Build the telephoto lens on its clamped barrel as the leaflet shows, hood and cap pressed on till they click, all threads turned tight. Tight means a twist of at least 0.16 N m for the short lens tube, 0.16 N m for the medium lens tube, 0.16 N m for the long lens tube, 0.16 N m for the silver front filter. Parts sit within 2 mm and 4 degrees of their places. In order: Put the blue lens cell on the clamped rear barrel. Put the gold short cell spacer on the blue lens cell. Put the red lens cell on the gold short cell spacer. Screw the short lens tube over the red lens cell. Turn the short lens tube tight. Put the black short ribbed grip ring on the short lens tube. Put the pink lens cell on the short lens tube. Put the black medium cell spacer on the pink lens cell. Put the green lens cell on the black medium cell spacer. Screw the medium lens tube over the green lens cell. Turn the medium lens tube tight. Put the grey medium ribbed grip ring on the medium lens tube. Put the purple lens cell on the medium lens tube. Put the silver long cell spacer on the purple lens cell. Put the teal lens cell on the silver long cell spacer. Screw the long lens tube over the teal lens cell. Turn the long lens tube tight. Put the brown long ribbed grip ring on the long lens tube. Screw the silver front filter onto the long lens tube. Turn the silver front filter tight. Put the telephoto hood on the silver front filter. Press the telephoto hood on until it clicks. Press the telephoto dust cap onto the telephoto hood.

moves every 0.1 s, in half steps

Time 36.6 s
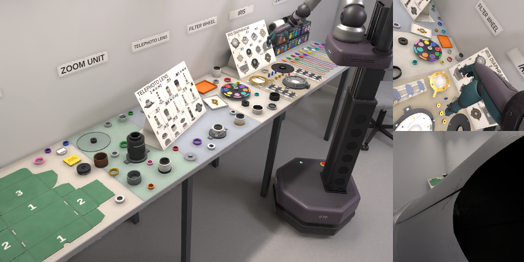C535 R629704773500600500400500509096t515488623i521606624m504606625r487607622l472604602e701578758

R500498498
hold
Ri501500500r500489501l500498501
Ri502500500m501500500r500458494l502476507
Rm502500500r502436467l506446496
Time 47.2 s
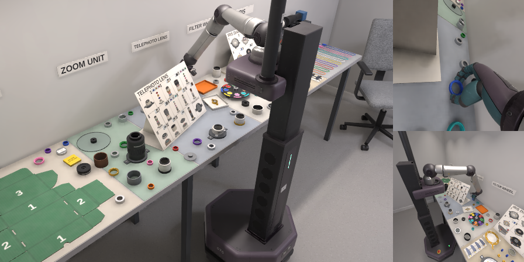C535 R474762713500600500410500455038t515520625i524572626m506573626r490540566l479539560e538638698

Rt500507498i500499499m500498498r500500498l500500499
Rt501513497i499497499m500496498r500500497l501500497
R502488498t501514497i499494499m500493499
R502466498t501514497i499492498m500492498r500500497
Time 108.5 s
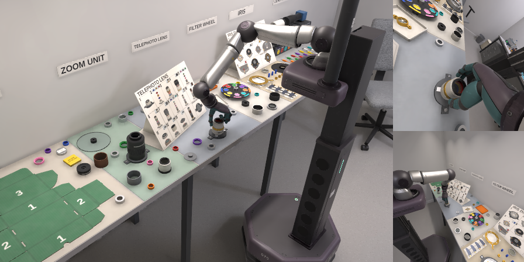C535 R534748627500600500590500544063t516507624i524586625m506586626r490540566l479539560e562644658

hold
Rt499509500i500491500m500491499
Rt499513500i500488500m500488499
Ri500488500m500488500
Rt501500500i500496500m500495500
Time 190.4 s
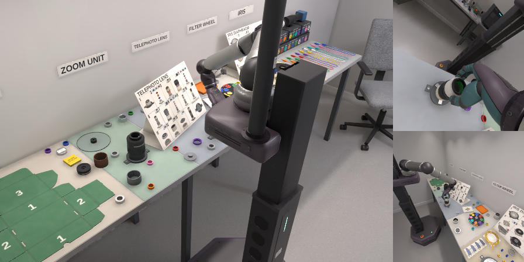C535 R534737626500600500559500419046t515516624i524577625m506577625r490540564l479539558e573632610

Rt501518497i499490499m500490498r500500497
R500498496500520500500r500500497l501501498e514512497
R500498496500546500500l501501498
R500498498500582500500r500500497l501501498
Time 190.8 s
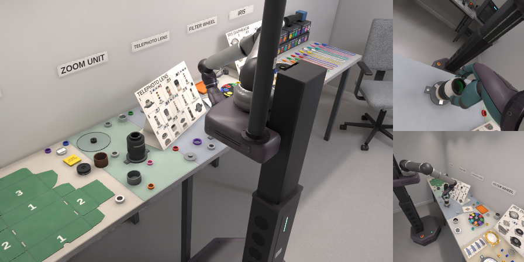C535 R534737626500600500547500412046t515516624i524577625m506577625r491540561l479540555e575633609

R500498498500610500500m500491498r500500497l500500498e565520479
R500500498500630500500
R500500498500638502500r499501498l500500498e600518459
R500500498500640502500
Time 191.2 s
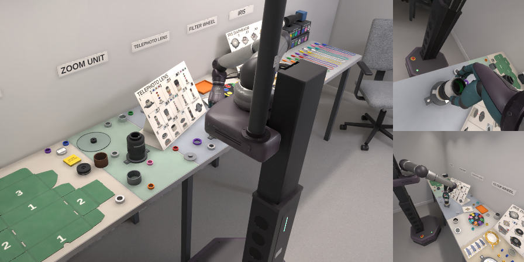C535 R534737626500600500478500402046t515516624i524577625m506577625r490540558l479540553e586636605

R500498498500642502500
R500498496500642500500t502518497r500501499l500501499e614492432
R500498496500642500500
R500498496500642500500
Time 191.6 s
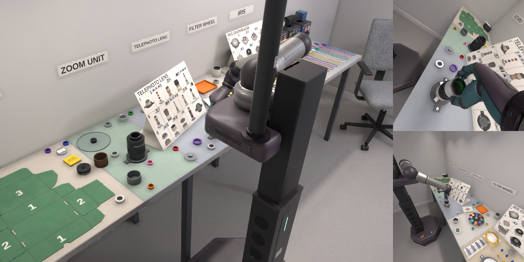C535 R534737626501600500415501448046t515516624i524577625m506576625r490541557l478541552e604635595

R500498496500642502500r500501499l500501499
R500500496502642502500
R498500496502642502500
R496500494502642500500r499501499
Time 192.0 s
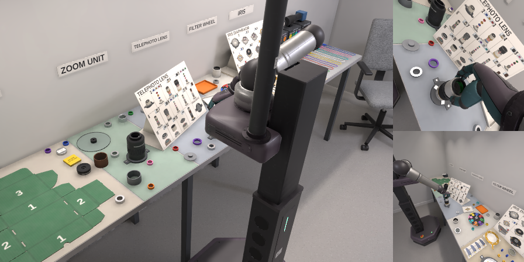C535 R533737626500600499403500526046t514515624i524576625m506576625r490542556l478542551e612624588

R496498496500642502500
R498498496502642500500e358404568
R500498498502642498500t506519497i499494499m500493498r500501500
R502498498502642496500e365474561
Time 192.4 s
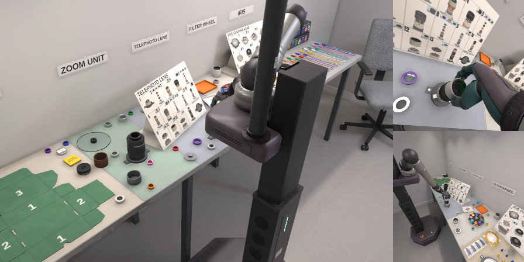C535 R533737627498600499452500588046t512514624i524575625m506575625r490543556l478542551e593608597

R504498496500640496500
R502498496500640496500e397518545
R500498494500640496500
R500498494500642496500t505521497e422542534
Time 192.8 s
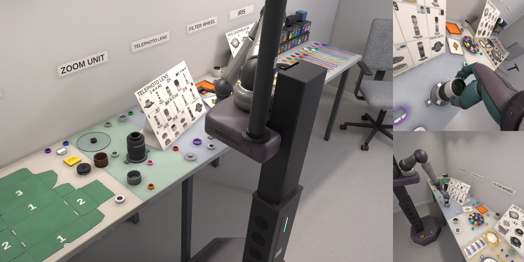C535 R534737627498600500529500596046t515514624i524575625m506575625r490543556l478542551e576609605

R498498494498642496500
R498498496498642496500e455556524
R496498496498640498500t503519497i499493499
R496500496498640498500
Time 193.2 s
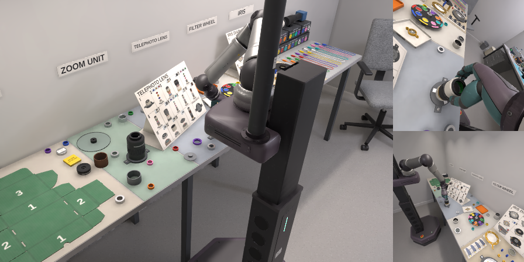C535 R534737626500600501589500546046t516515624i524576625m506576625r490543556l478542551e568617609

R496500498498642500500e493562512
R496498498498642500500
R498498498498642500500
R498498498500642500500e526556499
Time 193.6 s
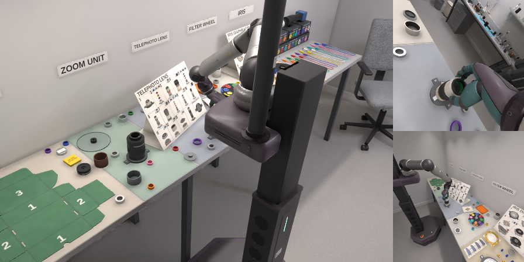C535 R534737626500600500595500468046t516515624i524576625m506576625r490543556l478542551e568627610

R498498498500642500500t502519497
R498500498500642500500
R500500500500642502500
R500500500500642502500
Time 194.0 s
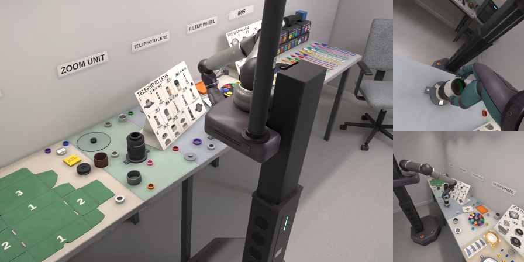C535 R534737626500600501543500409046t516515624i524576625m506576625r490543556l478542551e576634609

R500498500500642502500e590534469
R500498500500642500500
R500500498500642502500
R500500498500642502500
